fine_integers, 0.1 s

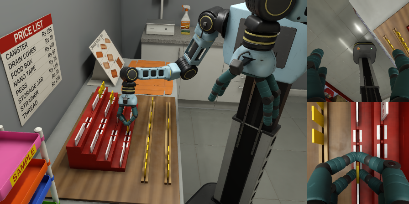R 419 -395 107, 29 26 -92, 64 -77 -1, 0, tips 19 -6 128, 19 4 127, -19 7 130, -19 -7 130. L 539 134 492, 0 0 -100, 0 -100 0, 112, tips 19 66 131, 19 -66 131, -19 -66 131, -19 66 131. Base. Camera 1027 304 774, -64 -57 -51, -68 73 4
41908,-39509,10699,-27694,-10079,-5577,0,1858,-600,12789,1857,379,12723,-1857,719,13010,-1857,-746,13000,53864,13361,49170,-31404,2,16,11170,1857,6610,13105,1857,-6606,13105,-1857,-6607,13105,-1857,6613,13102,0,0,0

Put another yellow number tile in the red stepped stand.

41859,-39459,9855,-27734,-10126,-5613,0,1858,-757,12839,1857,377,12672,-1857,-80,12660,-1857,54,12649,53868,13364,49161,-31406,2,38,11170,1857,6609,13105,1857,-6606,13105,-1857,-6607,13105,-1857,6613,13102,-23,3,-1
